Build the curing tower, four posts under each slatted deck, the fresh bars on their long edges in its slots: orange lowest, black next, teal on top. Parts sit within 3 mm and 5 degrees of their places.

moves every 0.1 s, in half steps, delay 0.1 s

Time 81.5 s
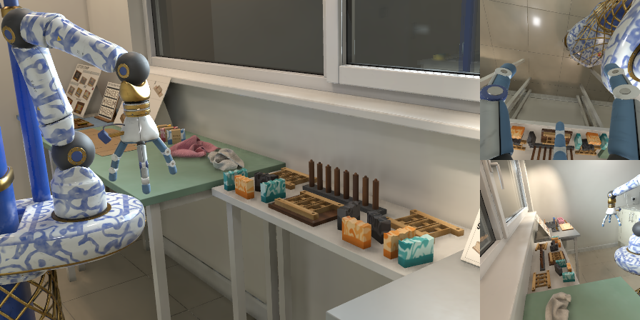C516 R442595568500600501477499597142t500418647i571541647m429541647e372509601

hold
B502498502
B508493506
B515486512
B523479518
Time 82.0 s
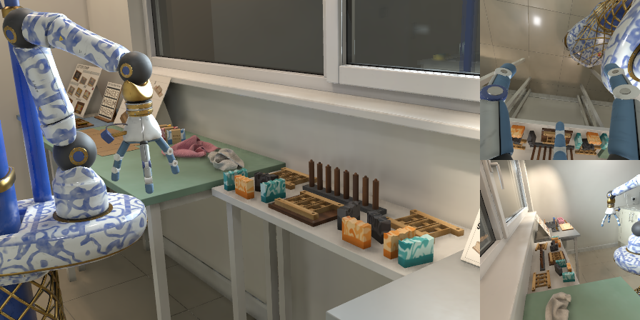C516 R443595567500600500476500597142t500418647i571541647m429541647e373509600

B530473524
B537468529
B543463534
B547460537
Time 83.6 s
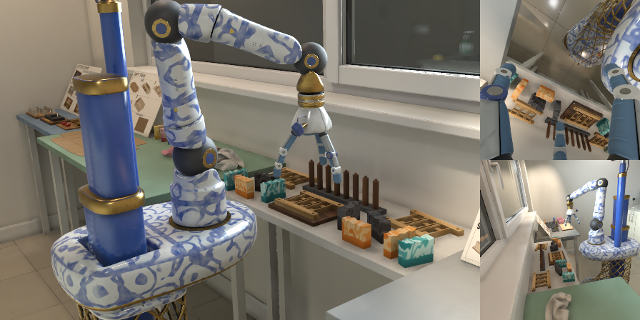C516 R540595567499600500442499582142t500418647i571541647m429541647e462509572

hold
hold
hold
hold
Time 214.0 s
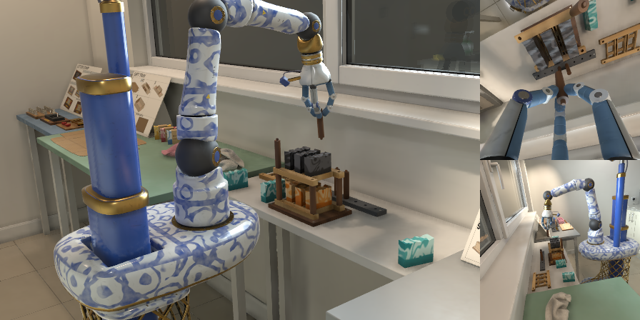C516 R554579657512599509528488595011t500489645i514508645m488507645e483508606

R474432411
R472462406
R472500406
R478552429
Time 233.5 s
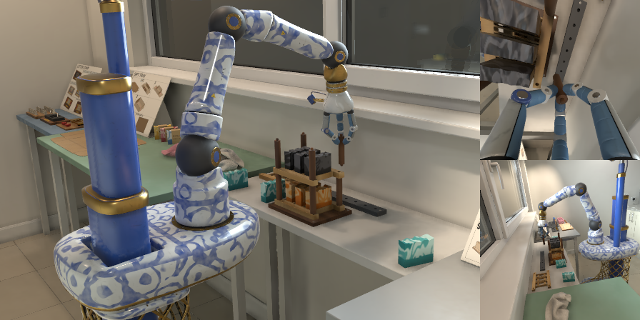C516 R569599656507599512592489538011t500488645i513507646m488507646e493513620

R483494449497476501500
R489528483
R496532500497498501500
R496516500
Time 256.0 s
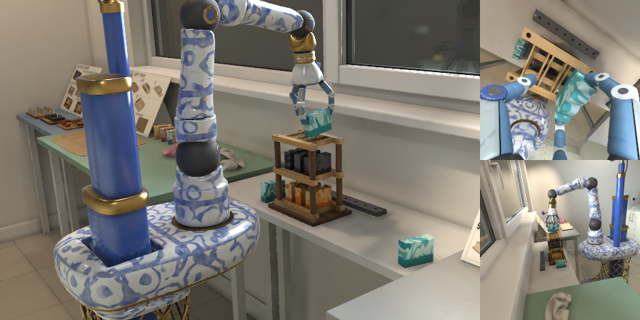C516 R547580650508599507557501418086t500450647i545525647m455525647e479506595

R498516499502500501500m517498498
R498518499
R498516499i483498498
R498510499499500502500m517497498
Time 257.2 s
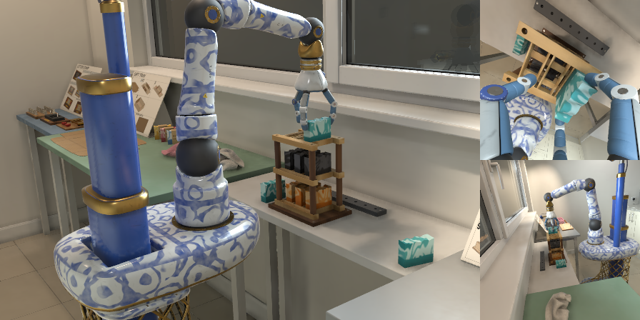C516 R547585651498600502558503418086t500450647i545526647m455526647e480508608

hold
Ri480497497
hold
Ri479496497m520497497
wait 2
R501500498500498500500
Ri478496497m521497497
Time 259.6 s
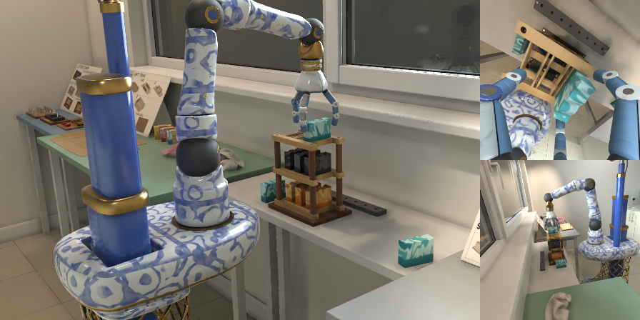C516 R547586650498600501558503419115t500434647i556533647m443533647e480508609

R514432475
R529430451498502499500t500504500i498498500m502499500
R545460423498506499500t500505500i497498500m504498500
R554496403498508499500t500510500i490494501m511494501
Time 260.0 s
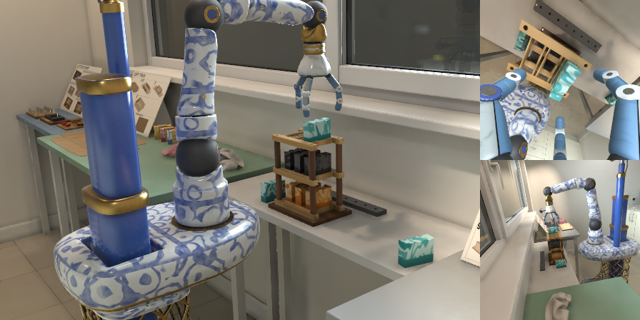C516 R549575647498600502558502419116t500434647i557533647m443533647e481507605

R557522396497510501500t500499500i499499500m502499500
R557534398498510499500t500505500i491495500m508495500
R555544401498510499500t500497500i503502500m496502500
R556548399498508499500i503502500m497502500
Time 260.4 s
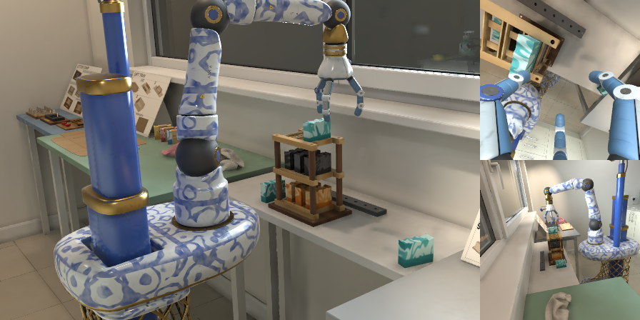C516 R563576625498600501552502415103t500439647i551529647m450529647e485508606

R557552402499508497500e553520535
R554554403497510497500
R552558404497510497500
R551562406498510499500
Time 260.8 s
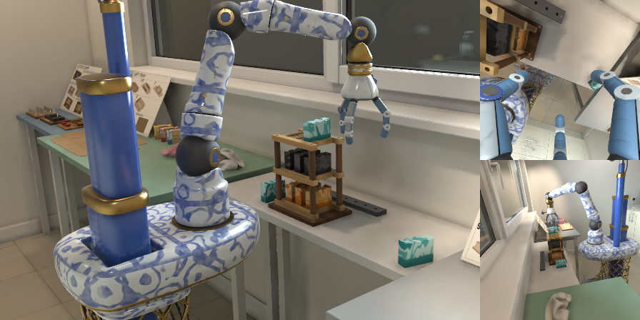C516 R575586604498600501546502411107t500439647i553531647m447531647e496512613

R552566409498508499500
R551568412497508497500
R548574415497510497500
R546582419499510497500
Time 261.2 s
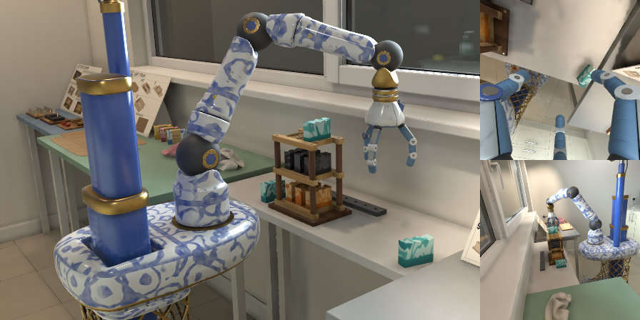C516 R586600585498600501540501409108t500439647i554531647m447531647e513520614

R542592430499508497500
R532594444
R520584465500502496500e546540492
R511566483499502497500
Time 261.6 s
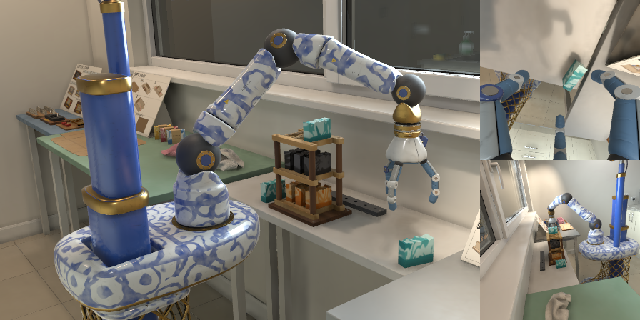C516 R594616572498600500535501406108t500439647i554531647m447531647e529531609

R504540495
R500520500
R500506500
hold
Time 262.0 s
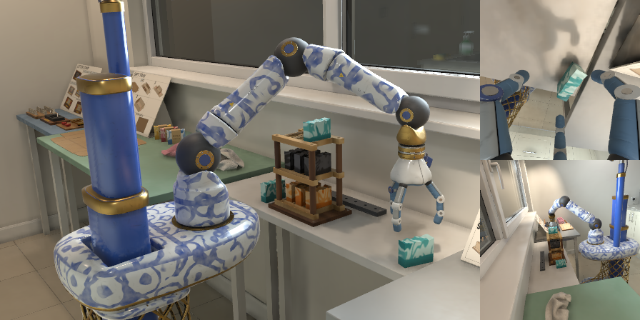C516 R596629568499600500534500406108t500439647i554531647m447531647e534535609

R500500500
hold
hold
R501518503
R503536503
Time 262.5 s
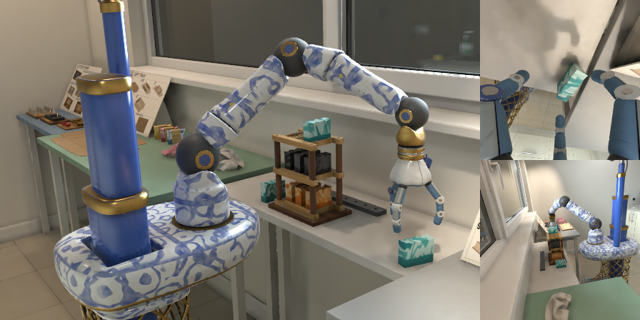C516 R596629568499600500534500406108t500439647i554531647m447531647e534535610

R503542503503500499500
R501540503t500504500i499499500m501499500
R500534500t500507500i494496500m506496500
R500528500t500508500i491495500m509494500
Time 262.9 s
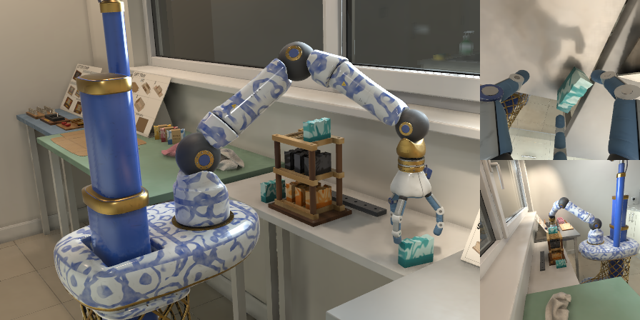C516 R596636569500600501534501406108t500439647i554531647m447531647e536538609

R500518500498500499500t500508500i491495500m509495500
R498510499t500501500i497498500m503498500
Rt500505500i492495500m509495500
Rt500510499i484491498m516491498
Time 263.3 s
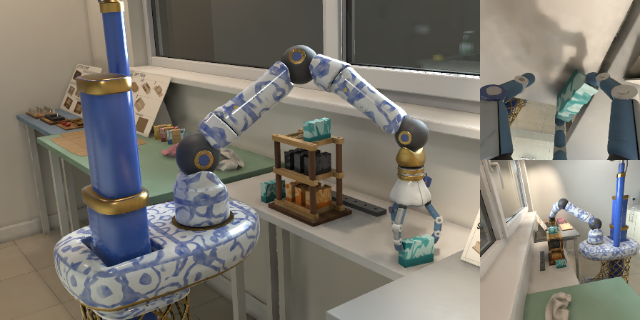C516 R596641569500600500534500406090t500448647i547527647m454526647e538540609

Rt500513499i482490498m518490498
Rt500516497i477489495m523489495
Rt500494501i498503500m501504500
Rt500490501m500505500
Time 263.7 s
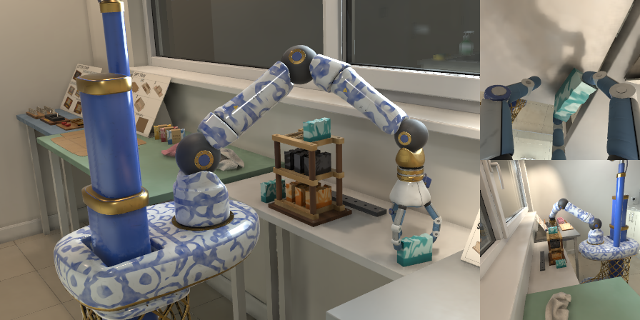C516 R596642569500600500534500406076t500460646i545520647m456520647e538540609

hold
Ri496505500m503505500
Rm504504500
R500496500i496503500m505503500
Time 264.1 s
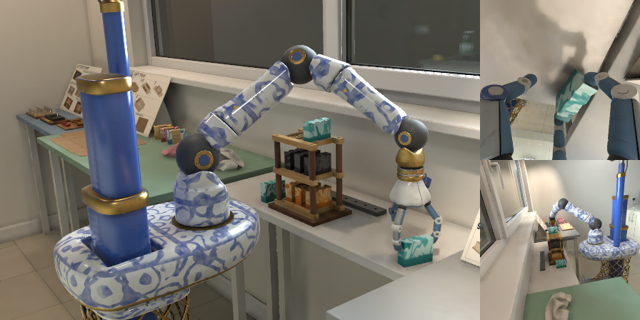C516 R596642569500600500534500406087t500450647i546525647m454525647e538540609

R499478504i495501500
R494454510m506500500
R480432529i494499499m506499499
R466422549503498499500i494498499
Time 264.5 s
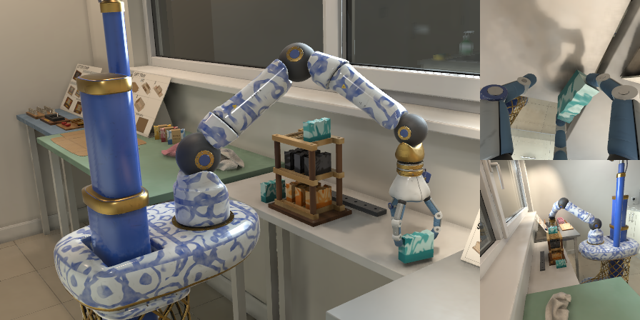C516 R596637570500600500534500406089t500450647i546528647m454528647e535538610

R456418564503496499500i493497499m507498499
R452420569500494500500m507497500
R448420574500494500500i493497500
R447422576503494499500i492497500m508497500e409448514
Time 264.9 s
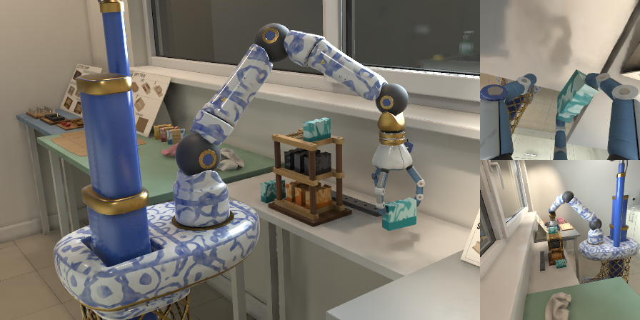C516 R589622580501600501536501407088t500450647i545527646m454528646e520525615

R446424578503494499500m508497500
R448426579503494499500i491498500m509497500
R448426579503492499500
R446424578502492501500
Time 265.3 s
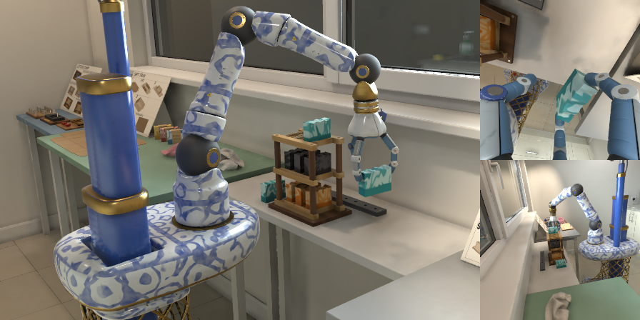C516 R576604598504600502541501409087t500450647i545525646m454525647e499514615

R446424578502494501500i490498499m510498499
R448426579503494499500
R449426577503492499500m511498499
R447424576503492499500i489498499
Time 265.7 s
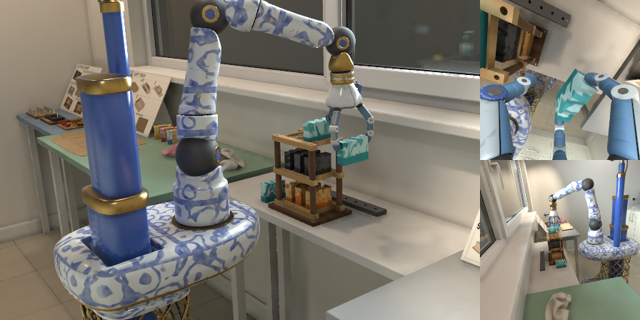C516 R564588614505600504546501411086t500450647i545525647m455525647e483507601

R446422578503494499500
R446422578503494499500m512498499
R445426582503492499500
R444428584503492499500i488498499
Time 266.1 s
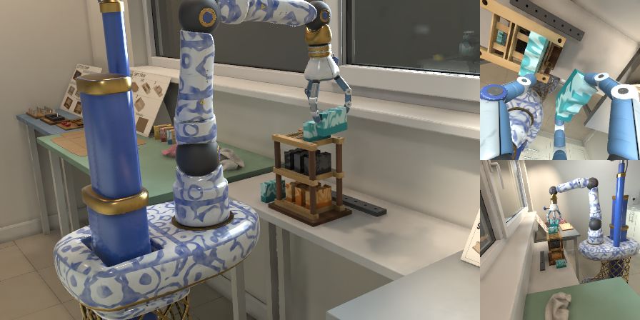C516 R553572630507600505550501414086t500450647i545525647m455525647e479506585

R445434588501494498500m513498499
R448448591501494498500
R456484592502492501500i487498499
R468526584502494501500m514498499
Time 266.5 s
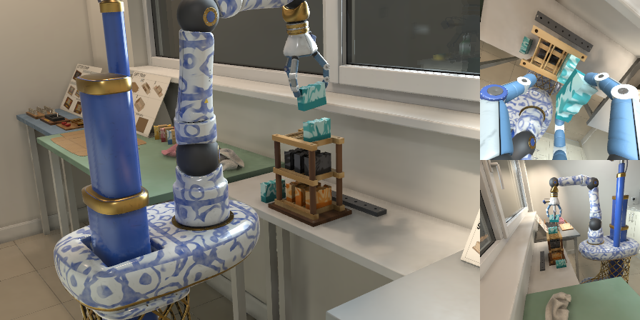C516 R541559648509599506554500416086t500450647i545525647m455525647e478506587

R490568554501494498500
R509590521i486498499
R517582500m515498498
R512560496
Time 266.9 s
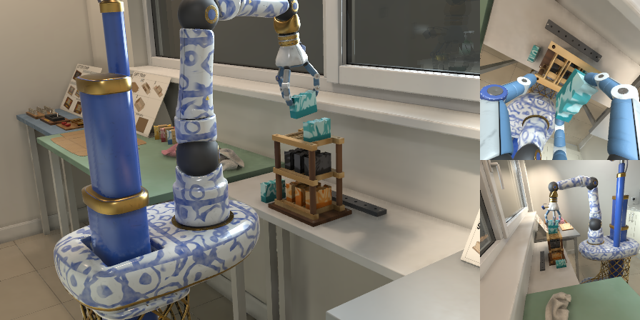C516 R538570660509599506558500418086t500450647i545525647m455525647e478506596

R506534496i485498499
R503514497m515499498
R501504498
Ri484498499m516499498
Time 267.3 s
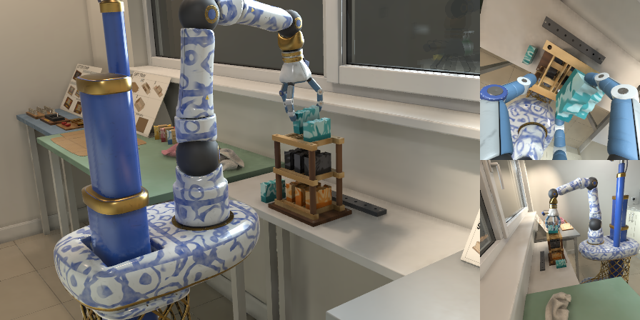C516 R540579659509599507558500418086t500450647i545525647m455525646e478506597

hold
Ri483498498
hold
Rm516498498
Ri482498498m517498498
hold
R500502500
R499510502497500497500i482498498
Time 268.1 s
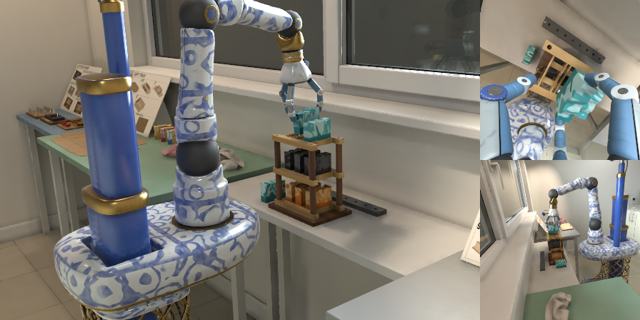C516 R540579659509599507558500418086t500450647i545525647m455525646e478506597

R497518503496502494500i481498498
R497518503m518498498
R497516501498500499500
R498510499497500501500i480497497m518497498
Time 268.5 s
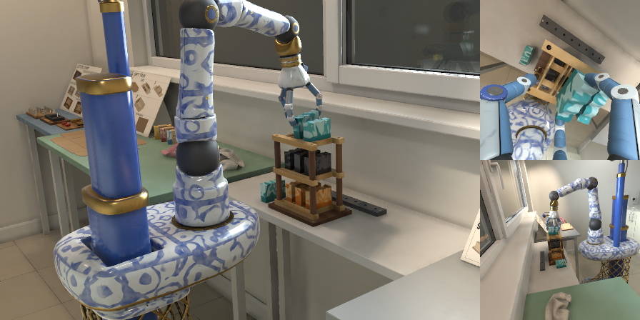C516 R540583660512599505557497418086t500450647i545526647m455525646e478506598

R496504499497500503500
R501502498495500509500m519497498
R506504502491500512500
R509506505491500512500i480497497
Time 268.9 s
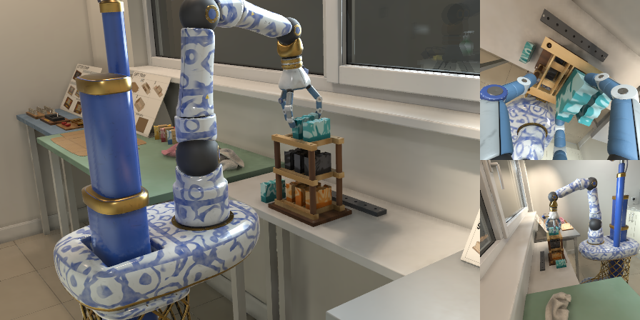C516 R539585659508600501557497418086t500450647i545525647m455525646e478506601

R507504505495500509500m520497498
Ri479497497
R502500501499500502500
hold
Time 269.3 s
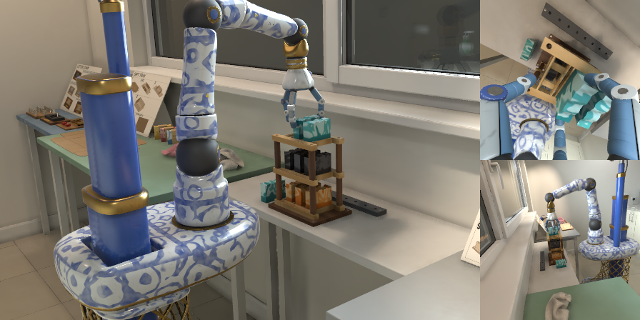C516 R540586660502600498558497418086t500450647i544525646m455526647e479508608

Ri479497497m521496498
hold
Ri478497497
Rm522496497
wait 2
Rm523496497
R501498498
R499496497498500499500i477496497
hold
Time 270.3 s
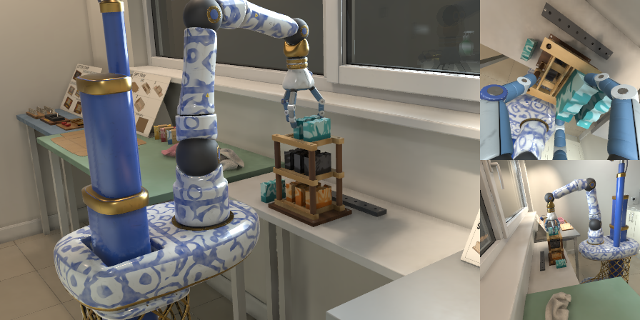C516 R540586660502600498558497418086t500450647i544525646m455526647e479508608

R500498500m523496496
Rm524496496
hold
Ri476496497
Ri476496496m524495496
R503500499500502500500
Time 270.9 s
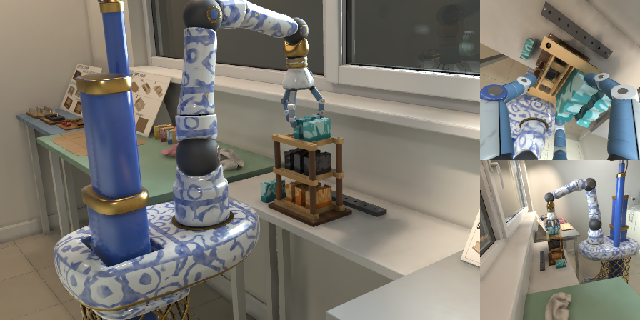C516 R540585660502600497558497418086t500450647i545525647m455525647e479508608

hold
R501504498i475496496m525495496
R500506500t500494500i481500498m519499497
Rt500488500i486503500m514503499
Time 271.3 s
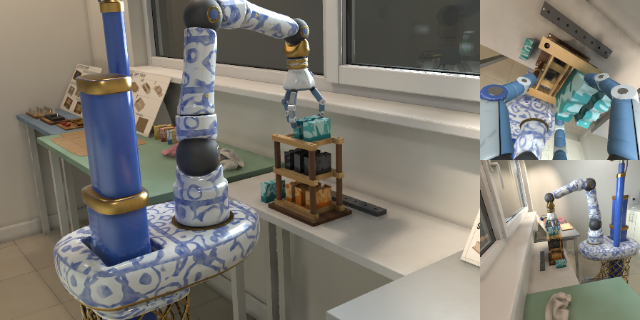C516 R541586660502600497557497418086t500450647i545525647m455525647e479508609

Rt500485500i492507501m508506501
Ri494507501m506507501
Ri496506501m503506501
Ri498505501m502505501
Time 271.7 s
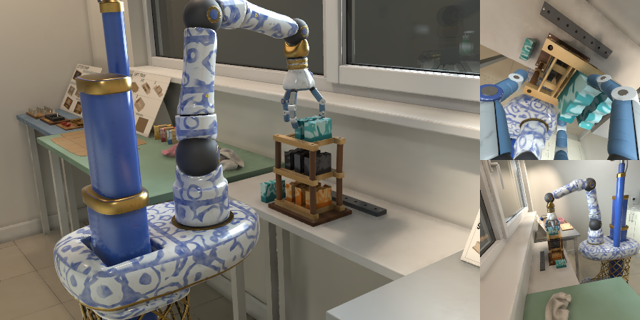C516 R541586660502600497557496418101t500435647i545532648m455532647e479508609

Ri499505500m500505500
Ri501504500m499504500
Ri502503499m498503500
Ri504501499m496501500
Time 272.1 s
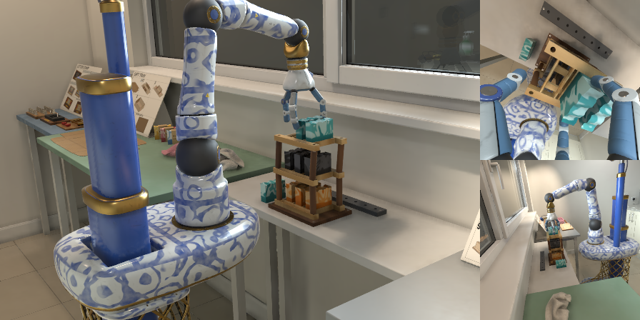C516 R541586660502600497557496418107t500434647i547537648m453537648e479508609

Ri508497499m493497500
Ri509495499m492496499
Rm493496499
hold
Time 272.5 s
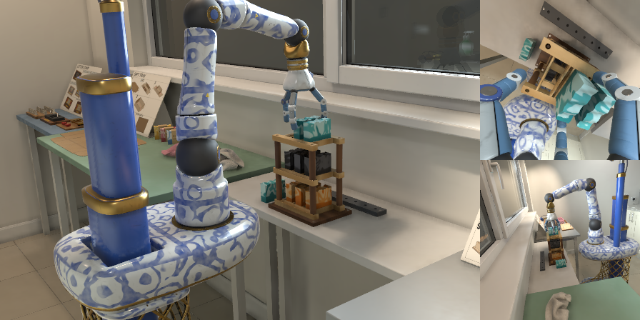C516 R541586660502600497557496418113t500434647i555534647m446534647e479508609

R500486500
R500464500
R489446511
R473438530
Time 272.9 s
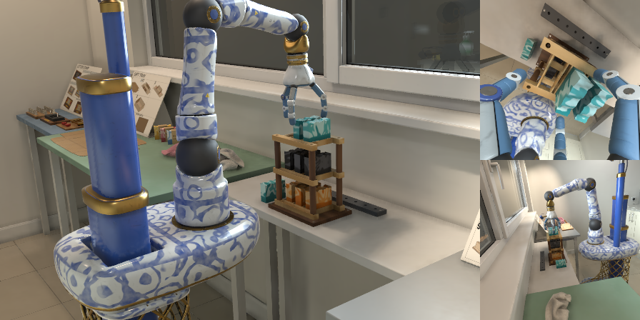C516 R541581660502600497557497418115t500434647i557533647m443533647e479508608

R456462554t500503500i499499500m501500500e488504515
R440506571501500503500t500507500i493496501m506496501e485506528
R434544577t500503500i498499500m501499500e484508537
R438564572t500503500i496497500m504497500
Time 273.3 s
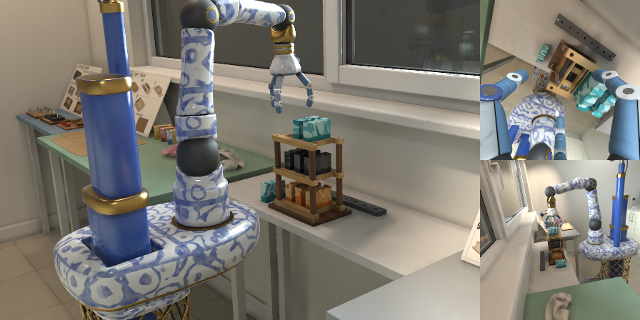C516 R532576670502600498557497418112t500437647i555532647m444532647e477508610

R446578563504500501500t500508500i489494500m511494500
R456592552t500499500i498499500m501499500
R466604538i503502500m498501500
R476612529504500501500
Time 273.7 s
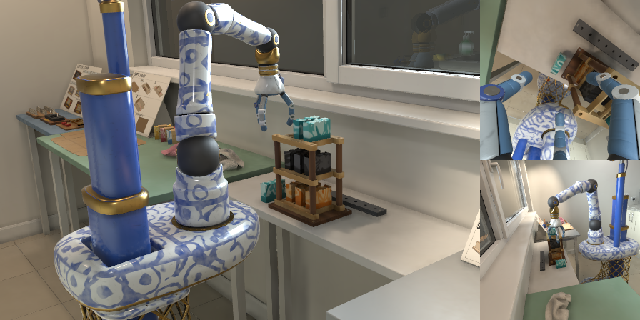C516 R519595684501600498557498418097t500442647i548528647m451528647e474510619

R484612520
R489612511
R493600506
R497578501
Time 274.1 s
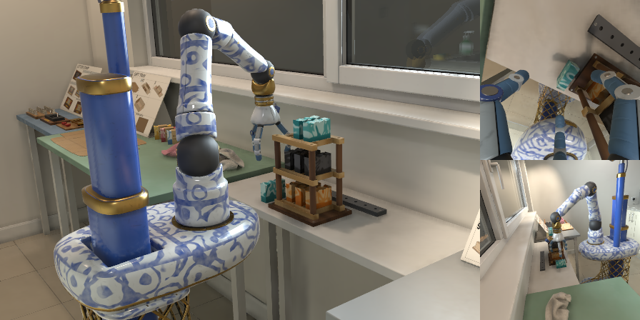C516 R516616688500600499557499418107t500438647i553531647m447530647e473515631

R501552498
R501526498502498501500
R501510498
R501504498
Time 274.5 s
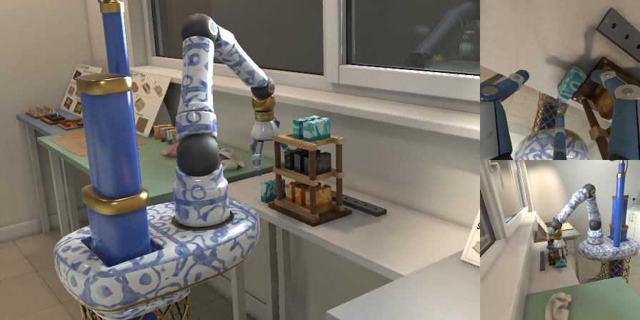C516 R515628688500600500557500418108t500438647i554531647m447530647e474518636

R500502500
hold
hold
hold
R499516497
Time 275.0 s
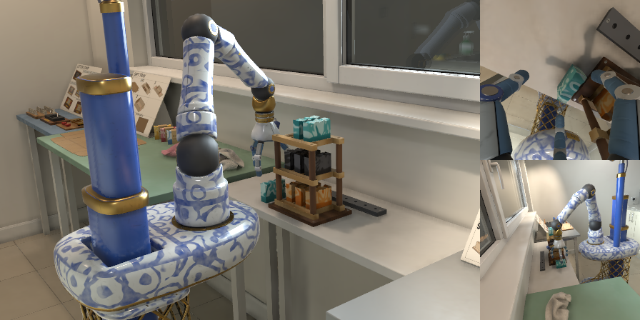C516 R515629688500600500557500418108t500438647i554531647m447530647e475519637

R499534497e499512519
R499542497502502501500e500516523
R499542497t500505500i498499500m501499500
R501534498500500500500t500510500i493496500m506497500
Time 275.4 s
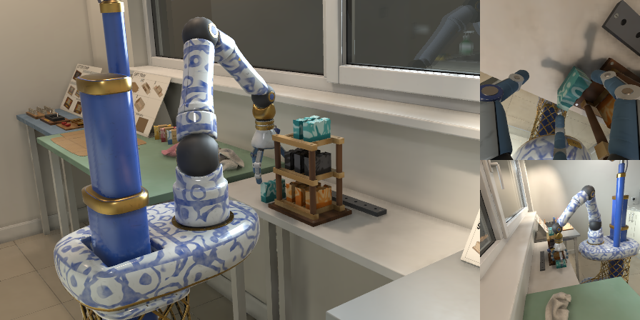C516 R515636688499600500556501417108t500438647i554531647m447530647e474521640

R500528500t500511500i490494500m509495500
R500518500t500499500i500499500m501500500
R500510500t500501500i495497500m505497500
R500504500t500507499i489494499m511494499
